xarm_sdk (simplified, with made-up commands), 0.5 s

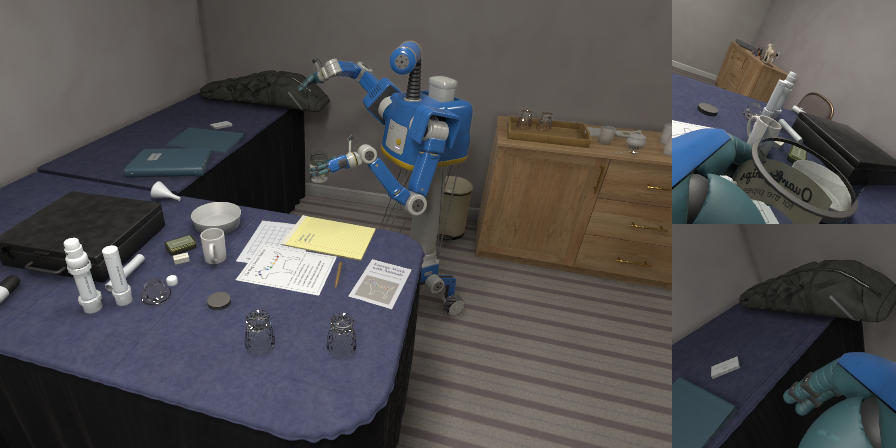R 425 -491 1207, 79 -17 -59, -34 -92 -18, 96, tips 15 -12 123, 21 106 124, 4 106 125. L 595 138 1045, 62 -69 -37, -74 -67 0, 62, tips 15 -9 124, 21 -84 125, 4 -87 125. Base. Camera 1254 1765 1821, -36 -78 -51, -91 41 2
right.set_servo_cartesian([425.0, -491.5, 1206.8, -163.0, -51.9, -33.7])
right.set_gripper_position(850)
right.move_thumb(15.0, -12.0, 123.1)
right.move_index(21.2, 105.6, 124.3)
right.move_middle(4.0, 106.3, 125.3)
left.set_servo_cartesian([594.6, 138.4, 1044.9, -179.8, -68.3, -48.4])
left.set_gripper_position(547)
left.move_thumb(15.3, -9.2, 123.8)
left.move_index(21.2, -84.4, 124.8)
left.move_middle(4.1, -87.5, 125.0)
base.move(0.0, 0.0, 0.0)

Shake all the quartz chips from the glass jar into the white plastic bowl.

right.set_servo_cartesian([425.3, -490.7, 1207.0, -163.1, -52.0, -33.6])
left.set_servo_cartesian([595.0, 139.1, 1044.8, -179.8, -68.3, -48.3])
left.set_gripper_position(419)
left.move_thumb(17.8, -42.2, 117.9)
left.move_index(20.2, -65.0, 123.4)
left.move_middle(4.3, -76.1, 124.1)
base.move(111.4, -118.4, 9.0)
